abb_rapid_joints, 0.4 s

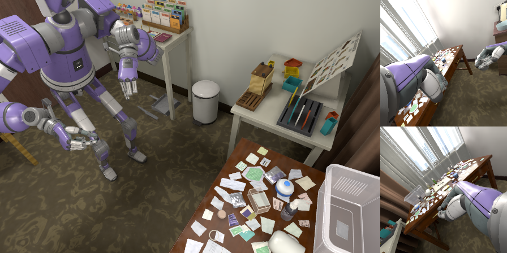R joints 10 65 1 130 14 -31 128, 503 -253 973, 58 72 -38, 77 -64 -3, 2, tips 16 36 124, 16 62 125, 7 45 66, -10 42 59. L joints 88 11 -41 104 48 -85 21, 537 -82 1071, 12 -24 -96, -71 66 -25, 0, tips 21 -44 80, 17 -48 124, 6 -44 74, -10 -41 66. Torso joints 412. Base. Camera 1118 -438 1590, -43 52 -74, 80 60 -3
T_ROB_R: MoveAbsJ [9.8,64.6,1.2,129.9,13.6,-31.0,127.5], vmax, fine, tool0;
T_ROB_R: g_MoveTo 2.2;
T_ROB_R: Set_thumb [16.0,35.9,124.3];
T_ROB_R: Set_index [15.9,61.6,125.5];
T_ROB_R: Set_middle [6.6,44.6,66.3];
T_ROB_R: Set_ring [-10.0,41.6,59.1];
T_ROB_L: MoveAbsJ [87.9,11.5,-40.7,104.4,47.5,-84.5,21.4], vmax, fine, tool0;
T_ROB_L: g_MoveTo 0.0;
T_ROB_L: Set_thumb [20.9,-44.1,80.2];
T_ROB_L: Set_index [17.2,-47.5,124.4];
T_ROB_L: Set_middle [6.3,-43.5,74.1];
T_ROB_L: Set_ring [-10.4,-40.5,66.4];
Set_torso [412.3];
Set_base [0.0,0.0,0.0];

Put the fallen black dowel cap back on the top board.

T_ROB_R: MoveAbsJ [10.6,64.5,0.5,129.9,13.6,-31.4,127.4], vmax, fine, tool0;
T_ROB_R: g_MoveTo 0.4;
T_ROB_R: Set_thumb [16.6,40.1,123.2];
T_ROB_R: Set_index [16.4,56.2,124.4];
T_ROB_R: Set_middle [6.5,44.6,66.5];
T_ROB_L: MoveAbsJ [87.8,11.7,-40.4,104.3,47.8,-84.4,21.1], vmax, fine, tool0;
T_ROB_L: Set_thumb [20.9,-44.2,80.2];
T_ROB_L: Set_index [17.4,-47.2,124.6];
T_ROB_L: Set_middle [6.3,-44.0,74.3];
T_ROB_L: Set_ring [-10.4,-40.5,66.3];
Set_base [69.4,54.4,6.8];
